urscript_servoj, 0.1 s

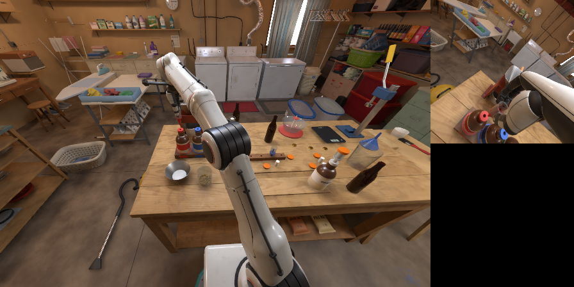R joints -27 39 44 -33 73 1, 775 333 340, 0 0 -100, 99 14 -1, 26, tips 22 42 176, 34 88 178, 8 90 178, -14 60 79, -31 60 72. Torso joints 573. Base. Camera 27 154 747, 75 -4 -66, -5 -100 0
servoj([-0.4637, 0.6745, 0.7750, -0.5762, 1.2787, 0.0119])
rq_move(206)
set_thumb([0.022, 0.042, 0.176])
set_index([0.034, 0.088, 0.178])
set_middle([0.008, 0.090, 0.178])
set_ring([-0.014, 0.060, 0.079])
set_little([-0.031, 0.060, 0.072])
set_torso([0.573])
set_base([0.000, 0.000, 0.0000])

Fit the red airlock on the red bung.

servoj([-0.4664, 0.6624, 0.8422, -0.5559, 1.2038, 0.0548])
rq_move(234)
set_thumb([0.024, 0.079, 0.162])
set_index([0.030, 0.069, 0.171])
set_middle([0.008, 0.072, 0.170])
set_ring([-0.015, 0.060, 0.079])
set_little([-0.030, 0.059, 0.072])
set_base([0.000, 0.000, 0.0001])
